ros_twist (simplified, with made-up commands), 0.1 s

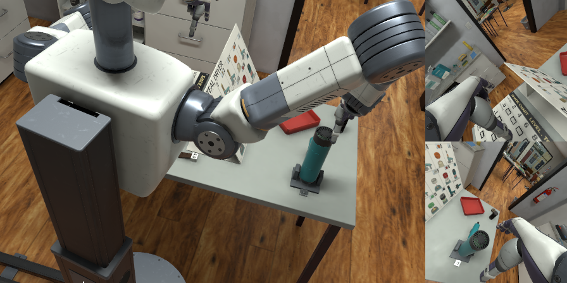R 418 -451 1086, 0 0 -100, 100 0 0, 96, tips 15 -12 123, 21 106 124, 4 106 125, -13 107 122, -28 104 102. L 621 75 1127, 0 0 -100, -100 0 0, 72, tips 15 12 123, 16 -105 124, 6 -44 75, -10 -40 66, -22 -39 60. Base. Camera -477 -395 1827, 66 22 -72, 41 -91 9

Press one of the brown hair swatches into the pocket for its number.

right_twist: {linear: {x: 0.000, y: 0.000, z: 0.000}, angular: {x: 0.00, y: 0.00, z: 0.00}}
right_gripper: {position: 0.096}
right_thumb: {thumb_x: 0.000, thumb_y: 0.000, thumb_z: 0.000}
right_index: {index_x: 0.000, index_y: 0.000, index_z: 0.000}
right_middle: {middle_x: 0.000, middle_y: 0.000, middle_z: 0.000}
right_ring: {ring_x: 0.000, ring_y: 0.000, ring_z: 0.000}
right_little: {little_x: 0.000, little_y: 0.000, little_z: 0.000}
left_twist: {linear: {x: 0.000, y: 0.000, z: 0.000}, angular: {x: 0.00, y: 0.00, z: 0.00}}
left_gripper: {position: 0.072}
left_thumb: {thumb_x: 0.000, thumb_y: 0.000, thumb_z: 0.000}
left_index: {index_x: 0.000, index_y: 0.000, index_z: 0.000}
left_middle: {middle_x: 0.000, middle_y: 0.000, middle_z: 0.000}
left_ring: {ring_x: 0.000, ring_y: 0.000, ring_z: 0.000}
left_little: {little_x: 0.000, little_y: 0.000, little_z: 0.000}
cmd_vel: {linear: {x: -0.076, y: 0.303}, angular: {z: -0.58}}
